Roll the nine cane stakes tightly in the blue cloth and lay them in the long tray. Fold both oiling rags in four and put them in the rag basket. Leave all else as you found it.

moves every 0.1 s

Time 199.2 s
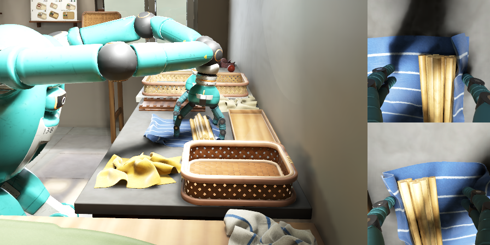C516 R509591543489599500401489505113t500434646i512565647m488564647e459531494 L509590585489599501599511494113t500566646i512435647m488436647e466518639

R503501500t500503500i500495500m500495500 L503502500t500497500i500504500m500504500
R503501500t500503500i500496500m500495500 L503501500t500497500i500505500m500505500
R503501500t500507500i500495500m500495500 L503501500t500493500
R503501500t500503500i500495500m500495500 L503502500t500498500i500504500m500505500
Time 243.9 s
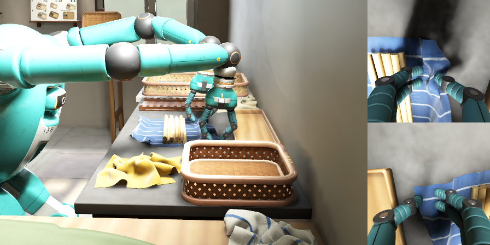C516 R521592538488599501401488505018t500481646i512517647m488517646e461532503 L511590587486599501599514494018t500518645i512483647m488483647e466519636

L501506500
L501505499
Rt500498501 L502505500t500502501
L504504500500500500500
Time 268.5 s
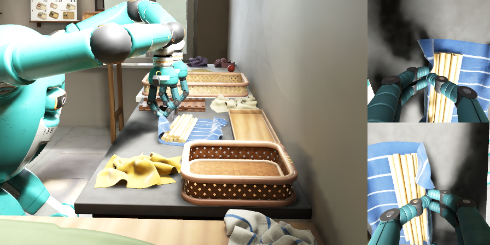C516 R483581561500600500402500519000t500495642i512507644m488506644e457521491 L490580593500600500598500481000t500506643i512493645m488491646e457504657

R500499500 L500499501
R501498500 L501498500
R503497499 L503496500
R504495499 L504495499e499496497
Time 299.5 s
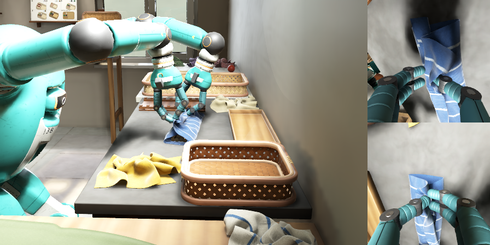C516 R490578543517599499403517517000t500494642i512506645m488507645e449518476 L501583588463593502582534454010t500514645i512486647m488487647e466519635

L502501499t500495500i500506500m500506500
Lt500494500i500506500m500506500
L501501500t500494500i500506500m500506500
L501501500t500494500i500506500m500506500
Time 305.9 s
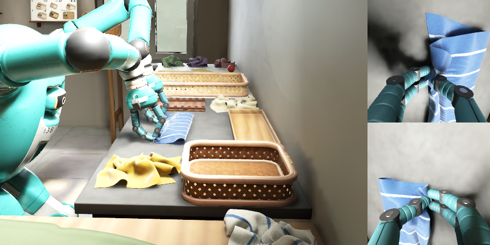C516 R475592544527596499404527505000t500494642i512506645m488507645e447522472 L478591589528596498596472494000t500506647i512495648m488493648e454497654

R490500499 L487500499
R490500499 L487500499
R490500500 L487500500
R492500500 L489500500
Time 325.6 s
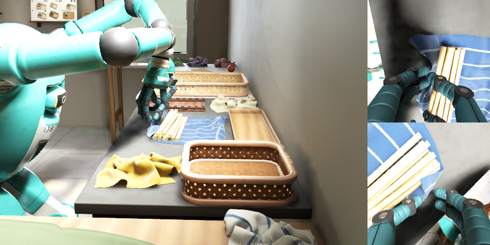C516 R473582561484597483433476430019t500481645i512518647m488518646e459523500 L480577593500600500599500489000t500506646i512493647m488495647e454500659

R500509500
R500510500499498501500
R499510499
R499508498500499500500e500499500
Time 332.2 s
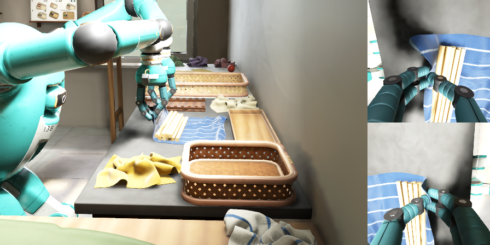C516 R475577548500600500401500511000t500494646i512507648m488501646e450519477 L480577592500600500599500489000t500506646i512493647m488495647e454499659

R500499500 L500499500
R500498500
R501496500 L501497500
R501495499 L501496500
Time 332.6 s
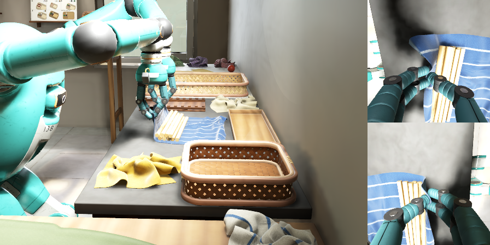C516 R475576548500600500401500511000t500494646i512507648m488501646e450518477 L481576592500600500599500489000t500506646i512493647m488495647e454499659

R501494499 L502496500
R502494500 L502496500
R502494500e499495501 L501496500
R501494500e499495501 L501496500
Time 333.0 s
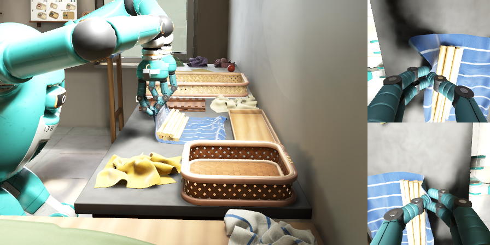C516 R476574548500600500401500511000t500494646i512507648m488501646e450517478 L481575592500600500599500489000t500506646i512493647m488495647e454499659

R501494499e499495501 L501495500e498495498
R501495499 L501496500
R501496500 L501497500
R501497500
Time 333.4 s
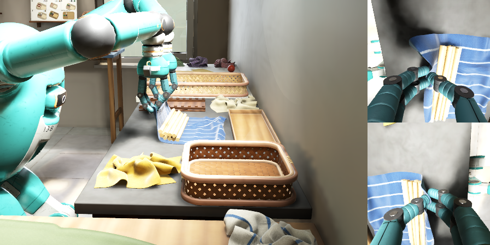C516 R476571548500600500401500511000t500494646i512507648m488501646e450516478 L482573592500600500599500489000t500506646i512493647m488495647e453497658

hold
L500499500
hold
hold
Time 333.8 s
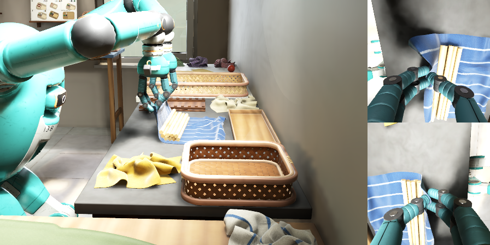C516 R476571548500600500401500511000t500494646i512507648m488501646e449515478 L482573592500600500599500489000t500506646i512493647m488495647e453497658

hold
hold
hold
R501500500 L502500500500502500500
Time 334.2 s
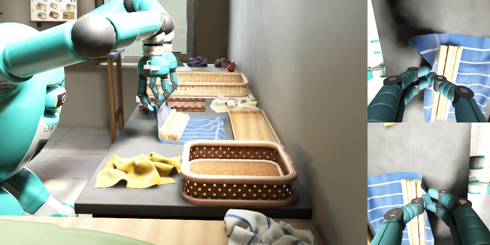C516 R476571548500600500401500511000t500494646i512507648m488501646e449515478 L482573592500600500599500488000t500506646i512493647m488495647e453497658

R503500500500500501500 L503500500500506501500
R505500499500500502500 L505500500500510502500
R507500499500500502500 L507500499500513502500
R508500499500500502500 L508500499500516502500
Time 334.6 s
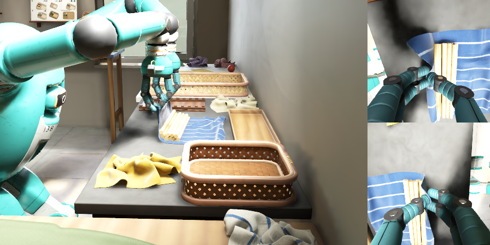C516 R479571547497600500401497511000t500494646i512507648m488501646e450516479 L484573592497600500596503472000t500506646i512493647m488495647e455499658

R508500499500500503500 L508500499499517502500
R508501499500500503500 L508500499499516503500
R509501499500500503500 L509501499500515503500
R510502499500500504500 L510502498500512504500
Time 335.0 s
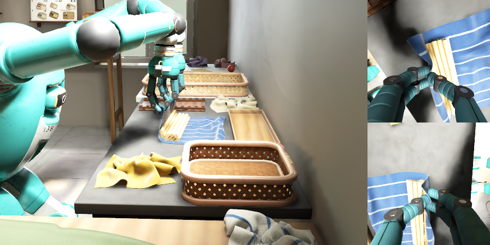C516 R482572547492600501401492511000t500494646i512507648m488501646e451517481 L488573591493600501586507450000t500506646i512493647m488495647e457502656

R511503499500500504500 L511504499500508504500
R512505499500500504500 L511505499499505504500
R513506499500500505500 L511505499499503505500
R512507499500500505500 L511506499500501505500
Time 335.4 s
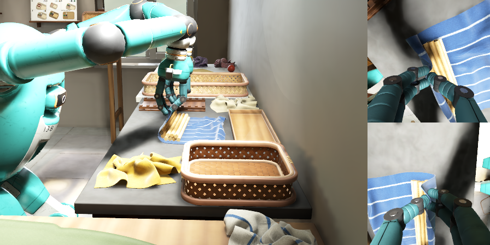C516 R487573547486599501402486511000t500494646i512507648m488501646e454520484 L492575591486599500582512444000t500505646i512493647m488495647e460506652

R511508499500500504500 L510508499501499504500
R510508499500500504500 L509509499502496504500
R510509499501500504500 L509509499502494504500
R509509499501500504500 L509510500501493504500
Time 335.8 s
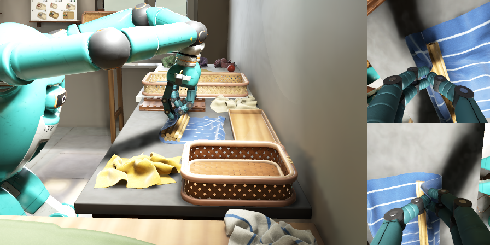C516 R492578546479598502403479510000t500494646i512507648m488501646e456523488 L497579590479598502584519450000t500505646i512493647m488495647e463511647

R508510499500500504500 L508510500502492504500
R508510499500500503500 L507509500502492503500
R507510499500500503500e503502508 L505509499502492502500
R505510499500500503500e503503507 L505508500503491503500e502504491
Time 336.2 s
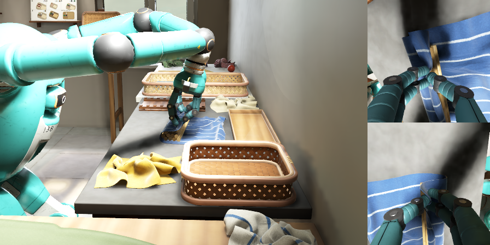C516 R495582546473596502404473510000t500494646i512507648m488501646e458526491 L499583590474596502589525462000t500505646i512493647m488495647e464514643

R505509500500500502500 L504508500503491503500
R504508500500500502500 L504506499502492502500
R503508500 L503507500502494502500
R502507500500500501500 L502505500502495501500
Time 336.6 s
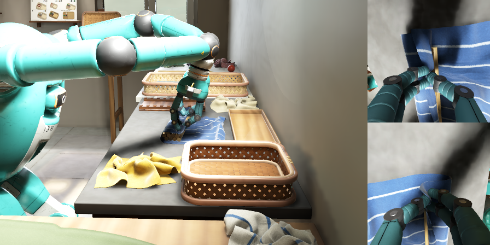C516 R496586546471596502405471510000t500494646i512507648m488501646e459528494 L501585590470595502592529473000t500505646i512493647m488495646e465516639

R502505500500500501500 L501504500501495501500
R501504500500500501500 L501504500501497501500
R501503500 L501504501501498500500
hold
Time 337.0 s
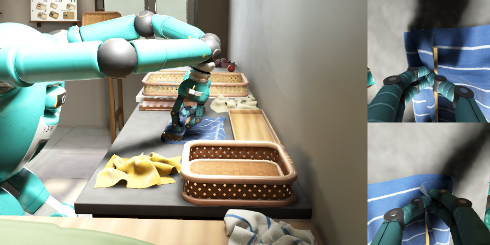C516 R497587546470595502405469510000t500494646i512507648m488501646e459529495 L501586590470595502593530477000t500505646i512493647m488495646e466517638

Lt500485493i500512495m500511495
Lt500489495i500509497m500508497
Lt500493497i500505498m500504498
hold
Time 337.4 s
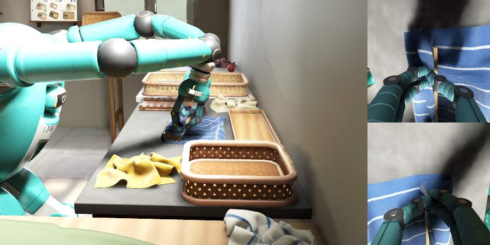C516 R497587546470595502405470510000t500494646i512507648m488501646e459529495 L501586590470595502593530477000t500505646i512492647m488495647e466517639

hold
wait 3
R501500500 L501502500501499500500
R502501499 L502501500501497500500
R503502499 L503501500501497500500i500506498m500505498
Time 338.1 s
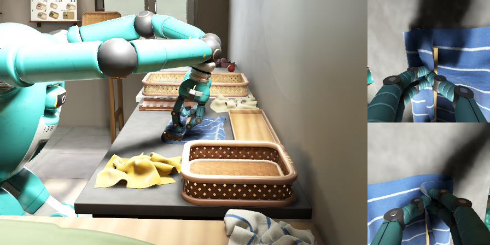C516 R497587545470595502405470510000t500494646i512507648m488501646e459529495 L502586590470595502593530481000t500505646i512492647m488495646e466517638

R503503500 L504502500501497500500m500506498
R503503500 L504502500t500492496i500507497
R502503500 L504503500501499500500t500491496i500508497m500507497
L503503500501499500500t500490495i500509497m500508497
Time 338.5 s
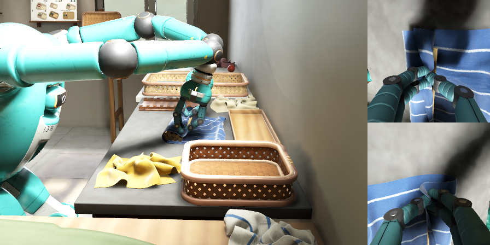C516 R498588545470595502405470510000t500494646i512507648m488501646e459530496 L503586589469595502594531483000t500505646i512492647m488495647e466518636

R501502500 Lt500489495
L501503501t500488494i500510496m500509496
Lm500510496
Lt500487493i500511495
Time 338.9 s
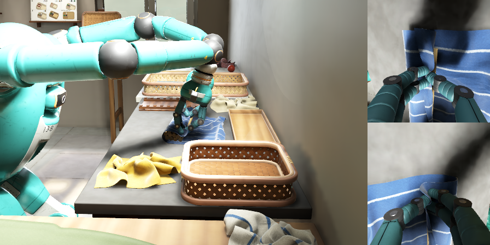C516 R498588545470595502405470510000t500494646i512507648m488501646e459530496 L504586589469595502594531484000t500505646i512492647m488495647e466518636

Lt500486493i500512495m500511495
Lt500485492
R501501500 L501503500m500512495
R502501500t500513493i500488494m500493496 L502503500500499500500t500490494i500509496m500508496
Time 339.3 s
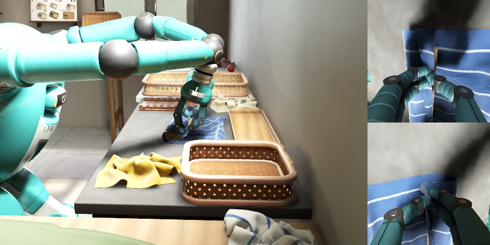C516 R499588545470595502405470510000t500494646i512507648m488501646e459530496 L504586589469595502594531484000t500505646i512492647m488495647e466518636

R503502500t500505497i500495497m500500499 L503504500t500498498i500503499m500501499
R503502499t500492499i500506498m500511500 L503504500t500509500i500495500m500492500
R503502499t500497500i500501499m500506501 L504504501t500506500i500498500m500495500
R504501500t500489500i500510499m500514500 L504502500500499499500t500512500i500490500m500489500
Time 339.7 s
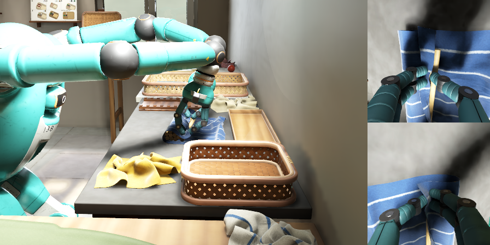C516 R500589545469595502405469510001t500490645i512509646m488508647e460531497 L505587590469595502594531485004t500511645i512490646m488490646e466519635

R504500500t500495500i500504500m500506500 L503500500t500505500i500495500m500495500
R505499500500500499500t500492500i500508500m500508500 L505499500500499499500t500506500i500493500m500493500
R506499500t500497500i500504500m500504500 L506499499501498499500t500504500
R507498500500500498500t500496500i500505500m500504500 L507499499501498498500i500496500m500496500
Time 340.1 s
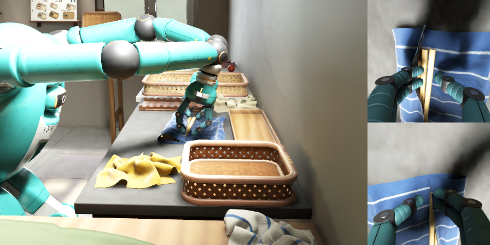C516 R502589545470595502405470510017t500482646i512516646m488516647e460531499 L507587589470596502595530488018t500519645i512483646m488483646e466520633

R507496499500500496500t500497500m500503500 L507497499500499496500
R506492499500500495500 L506493499500499495500
R505488499500500494500 L505490499500499494500
R505487500499500493500 L504488500500500493500
